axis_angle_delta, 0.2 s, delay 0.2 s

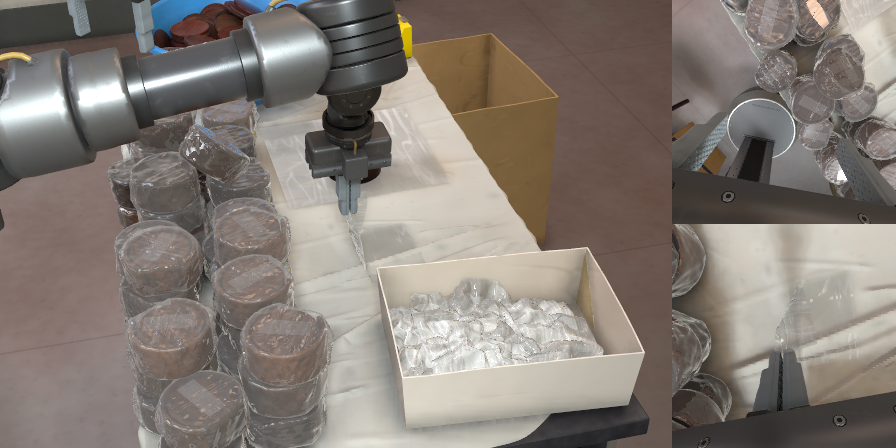R 549 -369 844, 6 8 -99, 74 -67 -1, 2. L 453 -57 1079, 0 0 -100, 0 -100 0, 110. Camera -423 -1016 1617, 68 47 -57, 54 -84 -4

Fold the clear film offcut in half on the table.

right position: 2.8 -2.1 -1.6; rotation: 0.67 0.74 0.01 2.0; gripper: 0.0
left position: 0.0 0.0 0.0
